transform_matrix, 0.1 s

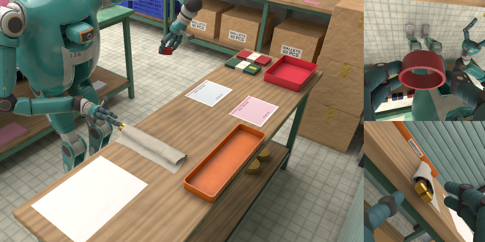R 438 -104 18, 100 3 0, 2 -56 83, 55, tips 0 -37 145, 12 35 147, -12 35 146. L 460 207 251, -40 -26 -88, 8 -96 25, 53, tips 0 34 145, 12 -36 146, -12 -36 146. Base. Camera 1300 -854 867, -46 66 -60, 81 59 3
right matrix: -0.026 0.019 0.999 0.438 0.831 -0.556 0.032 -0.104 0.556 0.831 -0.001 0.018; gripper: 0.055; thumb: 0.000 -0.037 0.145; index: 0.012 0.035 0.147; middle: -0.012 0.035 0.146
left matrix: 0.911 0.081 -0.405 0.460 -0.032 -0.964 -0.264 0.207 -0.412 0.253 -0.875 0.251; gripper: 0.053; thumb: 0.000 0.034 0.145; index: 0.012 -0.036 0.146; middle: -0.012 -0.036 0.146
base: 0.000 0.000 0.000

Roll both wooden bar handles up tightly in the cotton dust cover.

right matrix: -0.034 0.003 0.999 0.437 0.993 -0.112 0.034 -0.105 0.112 0.994 0.001 0.020; gripper: 0.056; index: 0.012 0.036 0.147; middle: -0.012 0.036 0.146
left matrix: 0.966 0.148 -0.212 0.485 0.000 -0.820 -0.572 0.212 -0.258 0.552 -0.793 0.246; gripper: 0.038; thumb: 0.000 0.000 0.133; index: 0.012 -0.010 0.139; middle: -0.012 -0.003 0.137
